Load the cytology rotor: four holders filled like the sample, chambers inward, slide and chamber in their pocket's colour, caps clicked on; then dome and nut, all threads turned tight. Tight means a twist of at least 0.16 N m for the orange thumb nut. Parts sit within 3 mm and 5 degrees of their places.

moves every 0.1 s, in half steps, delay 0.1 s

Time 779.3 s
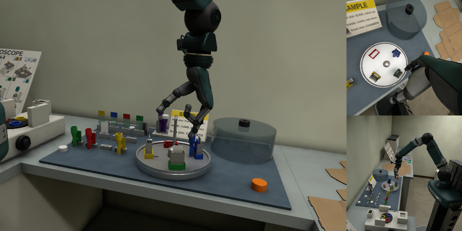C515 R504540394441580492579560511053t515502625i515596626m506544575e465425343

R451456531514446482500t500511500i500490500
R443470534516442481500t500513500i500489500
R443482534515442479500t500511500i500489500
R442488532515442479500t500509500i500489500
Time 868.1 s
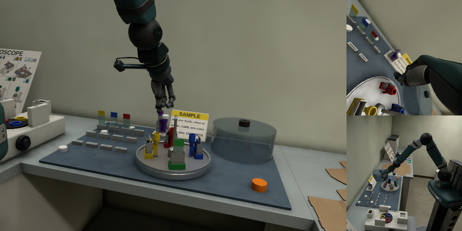C515 R496543427518598494526501596000t539551619i519532600m506540606e454424350

R466498542496546542500i500498493m499502506
R469498539495548541500i499497492m499503506
R470500537492548537500i499497492m499503505
R471500535493550535500i499497492m500502503
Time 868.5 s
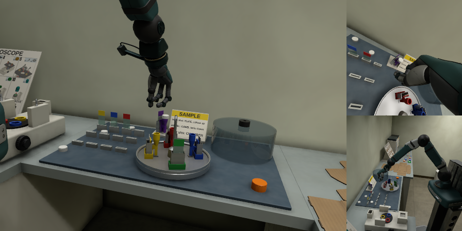C515 R488543436485598491555516582000t539551618i519532595m505543614e453428355

R471500535492552533500i500498492
R470502534489552530500
R472502533488552528500i500499493
R472502533486554525500i500499493
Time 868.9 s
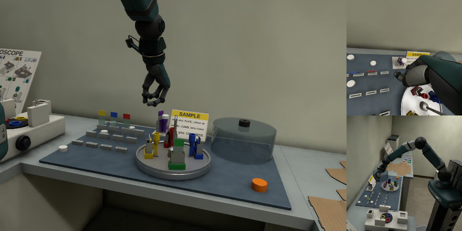C515 R481543443460591494575537555000t539551619i519531591m505545616e453433361

R469504535485556523500i500499493
R467506536484556522500i500499493
R465508537481556518500i500499493
R464512539482554516500i500499492
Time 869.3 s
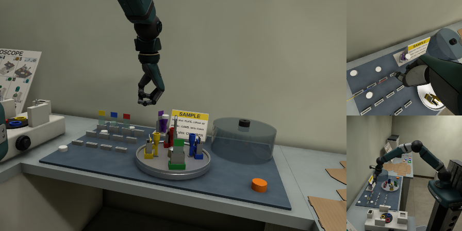C515 R474544451444583504582554517000t539551618i519532588m505545616e452440368

R462520540483550510500
R472530530487538507500i500499493
R484536516492522503500i500500493
R495524504496510501500i500500493
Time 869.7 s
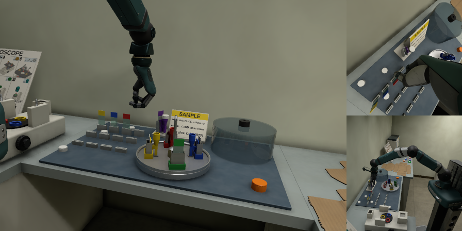C515 R467549458441580513578560484000t539551618i519532585m505545616e450450375

Ri500500493
Ri501500493
Ri501500493
Ri501500493
hold
Ri501500493
R500500500500500500500
Ri501500493
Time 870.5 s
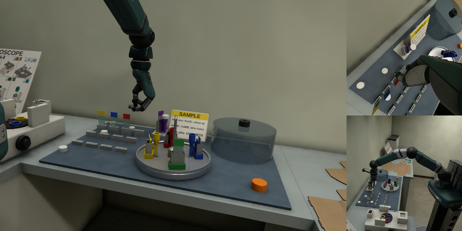C515 R466551459441580514578560481000t540551618i519533580m505545616e450453377

Ri500500493
hold
Rt498498501i501501493
Rt498498501
Ri501501493
hold
Ri500501493
Ri500501493
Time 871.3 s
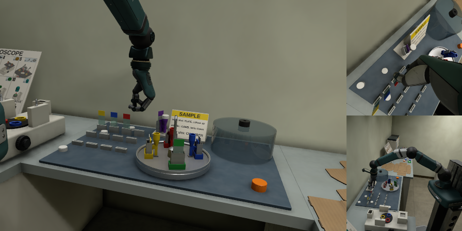C515 R466551459441580514578560481000t539548619i520536576m505545616e450453377

Ri501501493
Rt499501500i501502494
Ri501503495
Ri500503496
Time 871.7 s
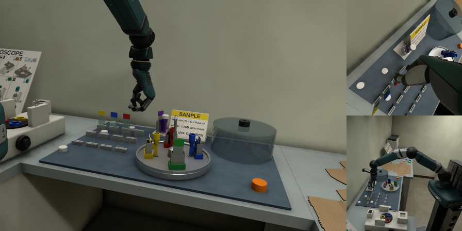C515 R466551459441580514578560481000t538548619i520538568m505545616e450453377

Ri500503497
Ri500502498
Rt500501499
R498502501
R490510503
R480520502t500501500
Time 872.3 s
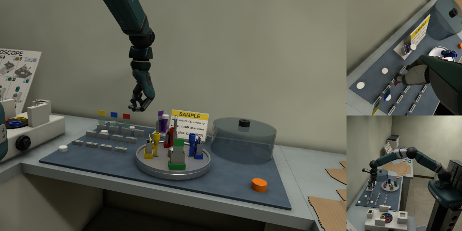C515 R466551459441580514578560481000t537550619i520542564m505545616e450453377

R477530502t500501500
R482534503
R492530506
R499520506
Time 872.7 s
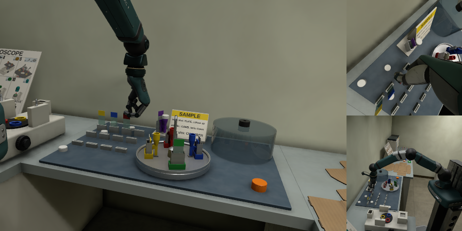C515 R462557459441580514578560481000t537551619i520542564m505545616e448455379

R501510504
R501502502
hold
hold
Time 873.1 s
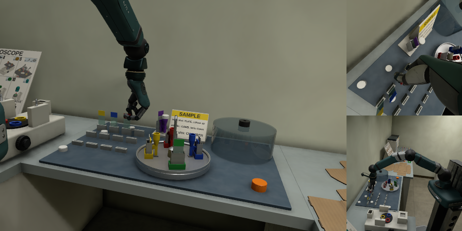C515 R462559460441580514578560481000t537551619i520542564m505545616e448458380

Rt491504499
Rt487504499
Rt488504499
Rt490503499
Rt492502499
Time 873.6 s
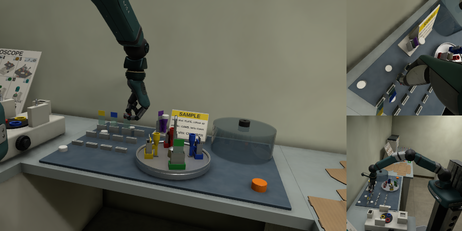C515 R462559460441580514578560481000t526554618i520542564m505545616e448457380

hold
hold
Rt497502498
Rt496498500m500500501
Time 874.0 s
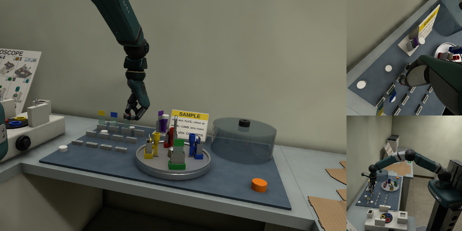C515 R462559460441580514578560481000t520554618i520542564m505545616e448457380

Rt497493501
Rt497491502m500499501
Rt497490502
R500496500t497493501m500501501
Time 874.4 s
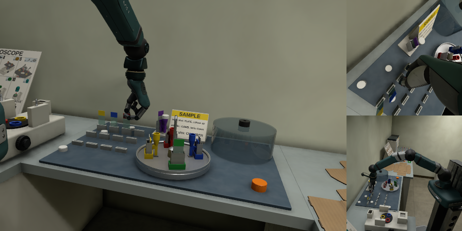C515 R462559460441580514578560481000t519550618i520542564m505544616e448457380

R500482500
R500462500
R503438498500496500500
R513420493500492500500
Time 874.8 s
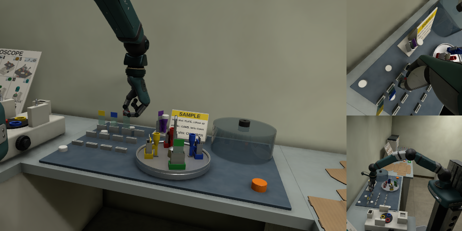C515 R462557460441580514578560481000t518546618i520542564m505544617e448455379

R533416481500490500500
R554424469500486500500
R572444456500482500500
R584466449498482501500
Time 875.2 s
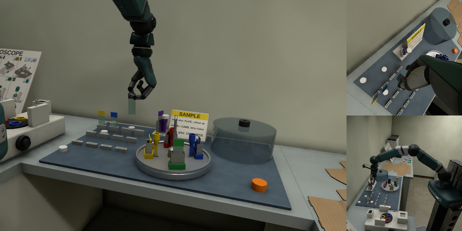C515 R469539456441580510579560487000t518545618i520542564m505544617e450446373

R590486447498482501500
R592496446500480500500
R591500445500480500500
R591502445500482500500
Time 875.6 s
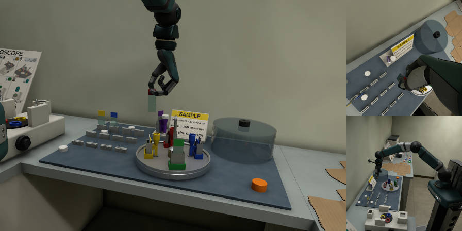C515 R487534445440580501580560498000t518545618i520542564m505544617e458442367

R587506447500484500500
R583510450500486500500
R564514462500490500500
R543518474
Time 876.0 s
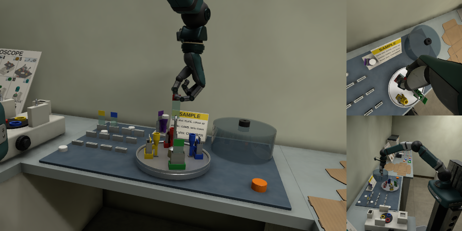C515 R506535433440580494579560508000t518545618i520542564m505544617e467443362

R521514488500498500500
hold
hold
hold
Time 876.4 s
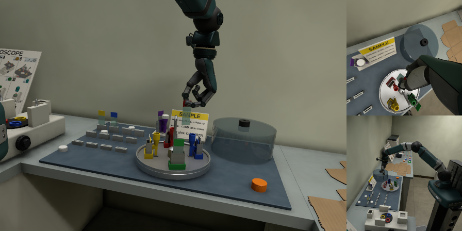C515 R512538430440580492579560510000t518545618i520542564m505544617e471445361

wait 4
R492500499500502500500
R480500497498504501500
R469500495497506502500
R465502496495510504500
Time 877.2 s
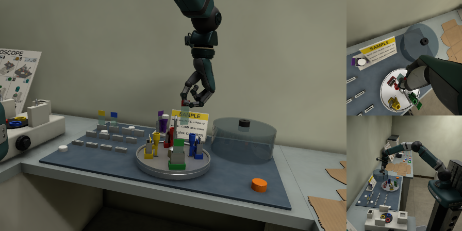C515 R510538429440580493579560509000t518545618i520542564m505544617e470444361

R465508496495510504500
R471514494495508504500
R482516496
R494518499
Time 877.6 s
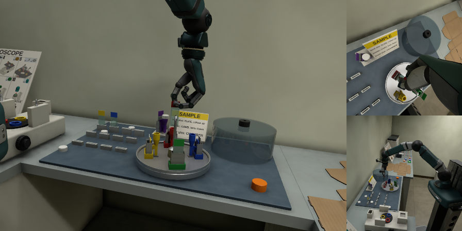C515 R503539428438578494578562502000t518545618i520542564m505544617e467442361

R500518500
R500516500
R500514500
R500514500
